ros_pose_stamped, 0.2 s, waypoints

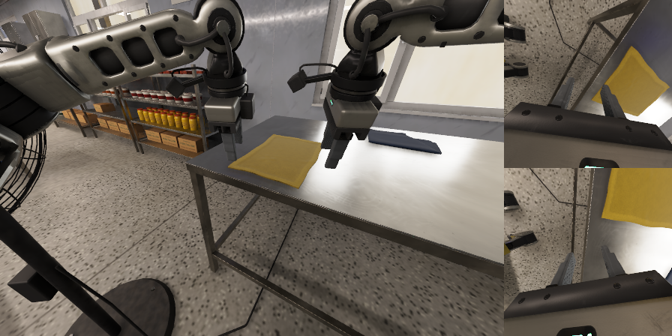R 468 -86 180, 28 0 -96, 96 2 28, 50. L 465 114 181, 28 1 -96, 96 1 28, 50. Base. Head 10 30. Camera 128 16 326, 85 15 -50, 17 -98 0
right_pose: {position: {x: 0.4681, y: -0.0860, z: 0.1799}, orientation: {x: 0.693, y: 0.707, z: 0.098, w: 0.101}}
right_gripper: {position: 0.0496}
left_pose: {position: {x: 0.4649, y: 0.1143, z: 0.1806}, orientation: {x: 0.695, y: 0.705, z: 0.104, w: 0.095}}
left_gripper: {position: 0.0498}
base: {forward: 0.0000, left: 0.0000, turn_left: 0.000}
head: {pan: 0.176, tilt: 0.524}

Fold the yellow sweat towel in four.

right_pose: {position: {x: 0.4689, y: -0.0859, z: 0.1793}, orientation: {x: 0.693, y: 0.707, z: 0.097, w: 0.100}}
left_pose: {position: {x: 0.4662, y: 0.1142, z: 0.1796}, orientation: {x: 0.695, y: 0.705, z: 0.103, w: 0.095}}
base: {forward: 0.0274, left: 0.0000, turn_left: 0.001}
